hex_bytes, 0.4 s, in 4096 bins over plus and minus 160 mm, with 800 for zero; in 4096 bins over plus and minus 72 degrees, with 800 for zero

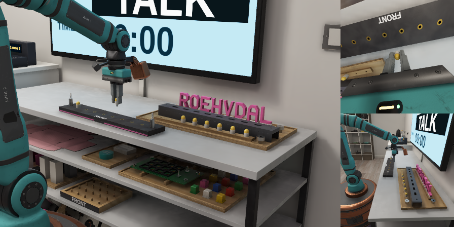R -193 345 1495, 1 100 0, -78 1 62, 15. Base. Camera 416, 1 25 97, 100 -3 0

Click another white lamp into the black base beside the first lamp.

981BDC8488027FA809FEE800800800
